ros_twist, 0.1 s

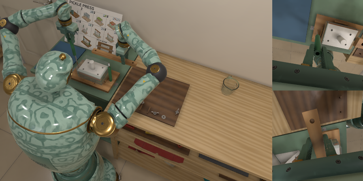R 515 -113 220, -1 -1 -100, -100 -3 1, 29. L 478 216 266, -1 0 -100, 3 -100 0, 19. Base. Camera -258 -526 1123, 54 24 -81, 43 -90 2

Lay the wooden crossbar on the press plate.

right_twist: {linear: {x: 0.000, y: 0.000, z: 0.000}, angular: {x: 0.00, y: 0.00, z: 0.00}}
right_gripper: {position: 0.019}
left_twist: {linear: {x: -0.001, y: -0.001, z: -0.129}, angular: {x: 0.00, y: 0.00, z: 0.00}}
left_gripper: {position: 0.000}
cmd_vel: {linear: {x: 0.000, y: 0.000}, angular: {z: 0.00}}
